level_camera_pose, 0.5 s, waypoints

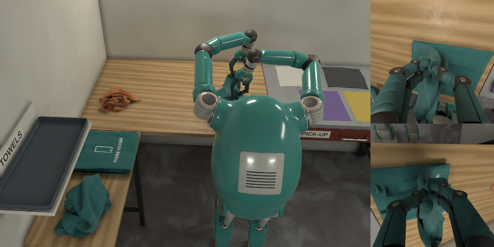R 268 1089 1588, -31 95 0, -95 -31 5, 0, tips 0 -16 145, 12 2 146, -12 0 146. L 292 1089 1800, -24 97 3, 97 25 -5, 0, tips 0 6 144, 12 -12 145, -12 -8 147. Base. Camera 2074, 0 63 78, 100 0 0
R567772647469595500405469505000t500500500i500500500m500500500 L573772700476597503597525495000t500500500i500500500m500500500 B500500500

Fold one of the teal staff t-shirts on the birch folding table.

R571775646465594501407465505000t500525488i500483491m500482490 L576775699474597503596526495000t500477487i500517493m500520490
